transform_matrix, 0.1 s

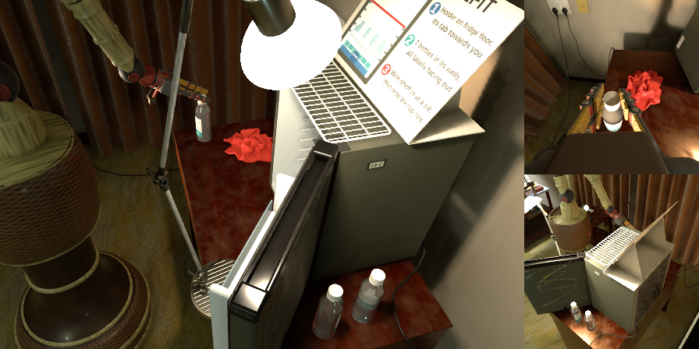R 638 4 947, 81 -14 -57, -17 -99 0, 31. Base. Camera 23 -1123 1780, 46 56 -69, 80 -59 5
matrix: 0.558 -0.170 0.812 0.638 -0.100 -0.985 -0.137 0.004 0.824 -0.004 -0.567 0.947; gripper: 0.031
base: 0.000 0.000 0.000

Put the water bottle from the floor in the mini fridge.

matrix: 0.557 -0.169 0.813 0.639 -0.101 -0.986 -0.136 0.005 0.824 -0.006 -0.566 0.967; gripper: 0.020
